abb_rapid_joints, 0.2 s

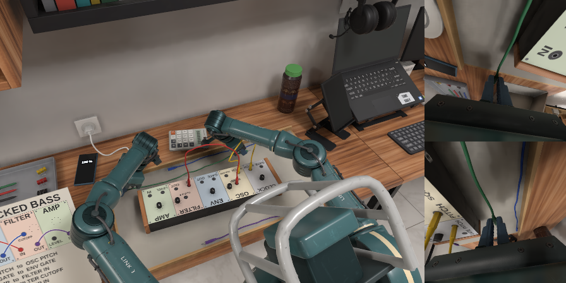R joints 100 0 -106 44 -97 105 -53, 601 -128 78, 5 -52 -85, 100 5 3, 8. L joints 107 29 -114 69 -95 101 -50, 566 317 72, -3 53 -85, -100 -9 -2, 8. Torso joints 192. Base. Camera -104 229 919, 66 -23 -71, -32 -95 0
T_ROB_R: MoveAbsJ [100.5,-0.2,-106.2,44.3,-96.8,104.9,-52.7], vmax, fine, tool0;
T_ROB_R: g_MoveTo 8.5;
T_ROB_L: MoveAbsJ [106.7,29.2,-114.1,69.4,-95.4,101.3,-49.7], vmax, fine, tool0;
T_ROB_L: g_MoveTo 8.5;
Set_torso [191.7];
Set_base [0.0,0.0,0.0];

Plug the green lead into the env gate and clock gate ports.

T_ROB_R: MoveAbsJ [103.7,5.1,-101.9,49.3,-93.9,104.0,-47.5], vmax, fine, tool0;
T_ROB_R: g_MoveTo 0.1;
T_ROB_L: MoveAbsJ [109.2,32.5,-110.5,70.2,-92.2,100.8,-47.8], vmax, fine, tool0;
T_ROB_L: g_MoveTo 0.0;
Set_base [0.0,-0.1,0.0];
